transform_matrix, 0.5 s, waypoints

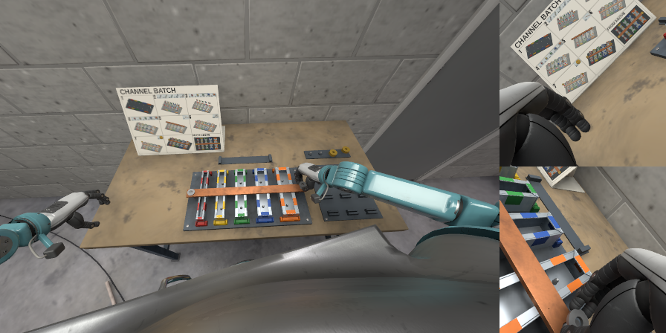R 357 -289 80, 0 0 -100, 99 14 0, 18, tips 16 28 124, 21 60 125, 4 63 125. L 400 381 137, 13 -3 -99, -96 26 -14, 50, tips 15 -14 124, 21 -79 125, 4 -79 125. Base. Head -15 55. Camera 110 -19 638, 55 -15 -82, -26 -97 0
right matrix: -0.144 0.990 -0.001 0.357 0.990 0.144 0.003 -0.289 0.003 0.000 -1.000 0.080; gripper: 0.018; thumb: 0.016 0.028 0.124; index: 0.021 0.060 0.125; middle: 0.004 0.063 0.125
left matrix: -0.266 -0.955 0.131 0.400 -0.964 0.263 -0.033 0.381 -0.003 -0.135 -0.991 0.137; gripper: 0.050; thumb: 0.015 -0.014 0.124; index: 0.021 -0.079 0.125; middle: 0.004 -0.079 0.125
base: 0.000 0.000 0.000
head: -0.261 0.961

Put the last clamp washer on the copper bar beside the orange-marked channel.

right matrix: -0.136 0.991 0.001 0.357 0.991 0.136 0.003 -0.289 0.003 0.001 -1.000 0.073; gripper: 0.003; thumb: 0.016 0.037 0.122; index: 0.020 0.054 0.123; middle: 0.004 0.060 0.124
left matrix: -0.265 -0.955 0.131 0.400 -0.964 0.263 -0.033 0.381 -0.003 -0.135 -0.991 0.138; index: 0.021 -0.080 0.125
